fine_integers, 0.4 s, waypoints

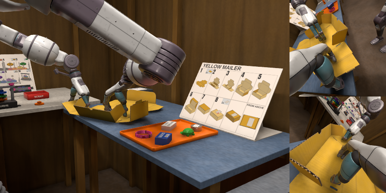R 653 -43 23, 15 1 -99, 1 100 1, 80, tips 21 7 153, 29 107 154, 6 107 154. L 645 214 9, 1 22 -98, 2 98 22, 29, tips 24 -23 133, 25 -92 134, 9 -54 93. Base. Camera -427 -907 362, 83 53 -19, 54 -84 0
65327,-4323,2341,230,29889,201,7994,2112,661,15313,2886,10658,15438,600,10733,15400,64528,21394,912,266,31154,3484,2932,2447,-2331,13303,2462,-9159,13447,860,-5449,9307,0,0,0

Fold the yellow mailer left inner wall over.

65358,-4514,670,188,29922,180,7868,2174,834,15272,2950,10748,15476,601,10755,15403,64713,21177,729,277,30856,5654,2977,2387,-2397,13339,2362,-9359,13647,861,-5404,9305,7,14,0
